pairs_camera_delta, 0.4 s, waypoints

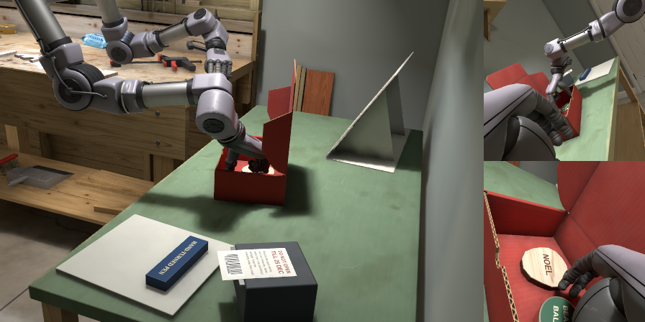R 9 37 1138, -6 86 50, 81 -26 53, 65, tips 15 4 125, 24 85 126, 5 85 126, -11 40 65, -27 38 58. L -93 -219 1450, -7 100 1, -21 -2 98, 33, tips 15 -23 124, 23 -70 125, 5 -71 126, -11 -40 66, -27 -38 60. Base. Camera 515, 5 -92 -39

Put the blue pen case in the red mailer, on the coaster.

R: position x=-14 y=-59 z=-40 rotation rx=+0.1 ry=+0.0 rz=+0.0 grip=-4 thumb thumb_x=+0 thumb_y=+4 thumb_z=+0 index index_x=+0 index_y=+0 index_z=+0 middle middle_x=+0 middle_y=+0 middle_z=+0 ring ring_x=+0 ring_y=+0 ring_z=+0 little little_x=+0 little_y=+0 little_z=+0 | L: position x=+0 y=+0 z=+0 grip=-1 thumb thumb_x=+0 thumb_y=+0 thumb_z=+0 index index_x=+0 index_y=+0 index_z=+0 middle middle_x=+0 middle_y=-1 middle_z=+0 ring ring_x=+0 ring_y=+0 ring_z=-1 little little_x=+0 little_y=+0 little_z=+0 | base forward=+0 left=+0 turn_left=+0.0
